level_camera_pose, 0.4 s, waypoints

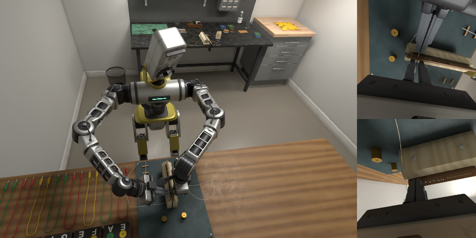R -2 852 364, 80 58 15, -19 0 98, 1. L 43 848 373, -12 99 -2, -18 0 98, 11. Base. Camera 1808, 5 72 69, 100 -7 0
R500713341580558515481500598001 L511712343488599498482500598011 B500500500

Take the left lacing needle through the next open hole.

R497713341580558515481500598000 L512712343452587491482500598011
